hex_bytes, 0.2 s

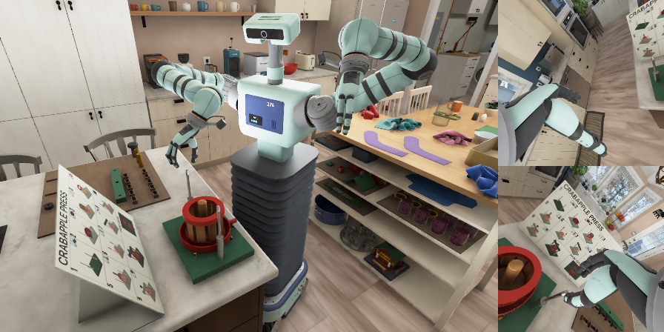R -195 394 724, -2 100 -2, -85 -3 -53, 41, tips 12 12 105, 18 65 106, 4 67 106. L 219 221 610, 0 100 0, 24 0 97, 81, tips 13 10 103, 18 -89 104, 3 -90 105. Base. Camera 644, 0 49 87, 100 -1 0

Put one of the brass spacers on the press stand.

59184F80D7F47F08DA7D28008008008008008008008008008048017FE800800800000800800800800800800800800800800800800
